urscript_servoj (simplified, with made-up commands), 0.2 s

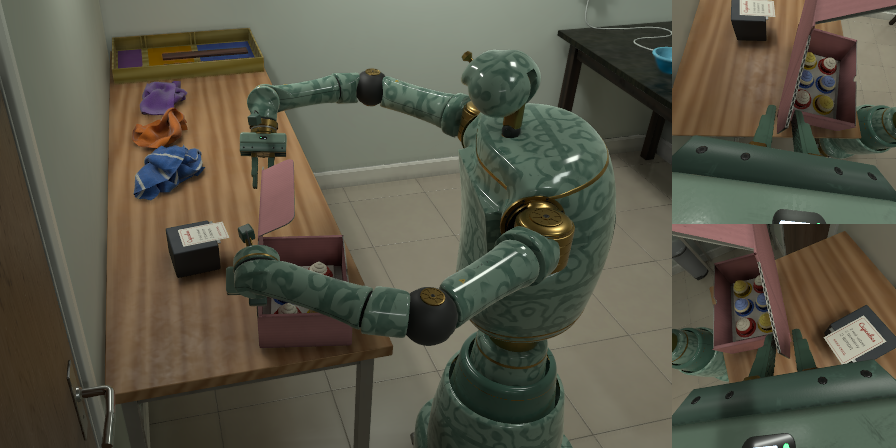R joints 104 43 -93 67 -71 85 -97, 612 -193 213, 3 70 -71, 100 -1 4, 24. L joints 99 44 -84 70 -79 87 -93, 610 199 211, 6 -70 -71, -100 -4 -4, 24. Torso joints 278. Base. Camera 530 1281 1083, -5 -83 -56, -100 6 1
right: servoj([1.8233, 0.7470, -1.6279, 1.1763, -1.2329, 1.4917, -1.6911])
right: rq_move(199)
left: servoj([1.7286, 0.7750, -1.4606, 1.2146, -1.3753, 1.5265, -1.6283])
left: rq_move(201)
set_torso([0.278])
set_base([0.000, 0.000, 0.0000])

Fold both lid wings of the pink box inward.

right: servoj([1.8147, 0.7408, -1.6264, 1.1776, -1.2325, 1.4796, -1.6844])
right: rq_move(241)
left: servoj([1.7175, 0.7707, -1.4571, 1.2237, -1.3766, 1.5038, -1.6164])
left: rq_move(248)
set_base([0.000, 0.000, 0.0002])
